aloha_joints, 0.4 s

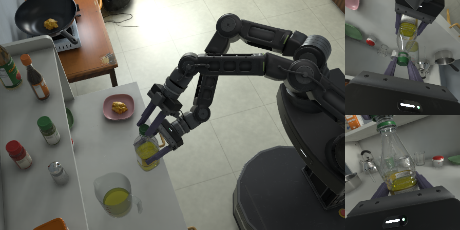R joints 47 72 42 105 -31 -43 130, 716 -139 855, 95 28 -17, 28 -96 0, 72. L joints -66 86 -70 48 18 55 56, 695 -142 1009, 67 25 -70, -34 94 0, 35. Torso joints 548. Camera 801 536 2048, -16 -55 -82, -95 31 -1
[-1.144, 1.497, -1.230, 0.837, 0.317, 0.955, 0.974, 0.32, 0.829, 1.250, 0.737, 1.824, -0.539, -0.752, 2.267, 0.66, 0.548]

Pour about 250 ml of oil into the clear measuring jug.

[-1.135, 1.521, -1.261, 0.799, 0.354, 0.979, 0.971, 0.00, 0.827, 1.250, 0.737, 1.821, -0.532, -0.748, 2.266, 0.61, 0.549]
